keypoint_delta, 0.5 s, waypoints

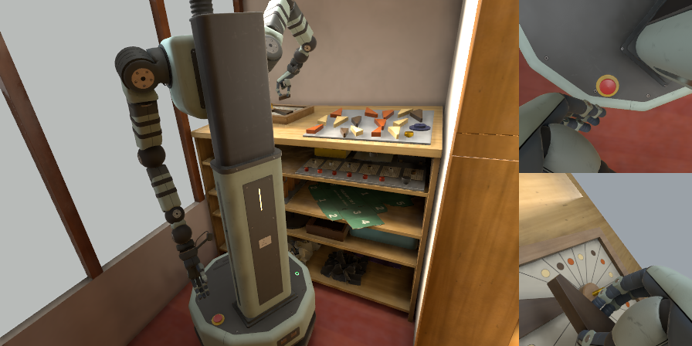R 102 226 1457, 1 100 -1, -88 1 48, 23, tips 13 20 105, 20 55 105, 5 57 106, -9 37 47. L -259 725 714, 49 39 -78, 21 -92 -32, 81, tips 13 10 103, 18 -89 104, 3 -90 105, -11 -90 102. Base. Camera 1144, -4 40 91, 99 10 0

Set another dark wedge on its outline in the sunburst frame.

R479524615488500509514500495t501513497i500495499m500493498r500500500 L500500500 B500500500
